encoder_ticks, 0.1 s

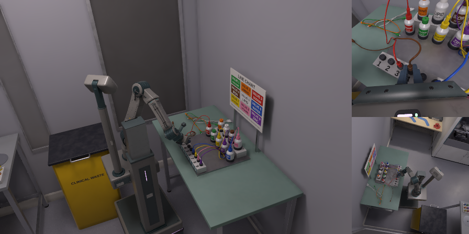R joints 93 18 -60 128 71 67 -131, -177 -345 111, 30 -64 -71, -91 -41 -1, 12. Torso joints 427. Base. Camera -1606 340 1295, 78 -33 -53, -44 -89 -9
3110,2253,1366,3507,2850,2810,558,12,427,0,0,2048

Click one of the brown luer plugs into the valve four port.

3115,2257,1368,3508,2854,2813,553,0,427,0,0,2048
